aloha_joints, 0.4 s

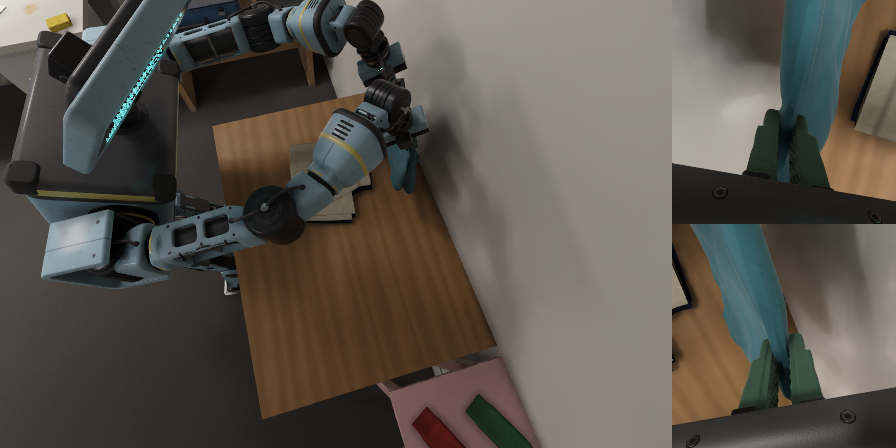R joints 128 4 -87 45 81 -78 -46, 726 -45 1089, 45 8 -89, 89 -4 45, 11. L joints 118 16 -66 59 67 -85 -55, 719 123 1088, 45 -14 -88, -89 4 -46, 10. Torso joints 411. Base. Camera 466 -478 1763, 6 34 -94, 99 -15 0
[2.053, 0.286, -1.153, 1.036, 1.175, -1.491, -0.954, 0.09, 2.229, 0.065, -1.512, 0.791, 1.411, -1.355, -0.806, 0.10, 0.411, 0.000, 0.000, 0.000]

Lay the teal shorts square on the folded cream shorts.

[1.967, 0.432, -1.190, 1.364, 1.156, -1.473, -0.776, 0.05, 2.209, 0.219, -1.589, 1.186, 1.360, -1.307, -0.545, 0.05, 0.412, 0.000, 0.000, 0.000]
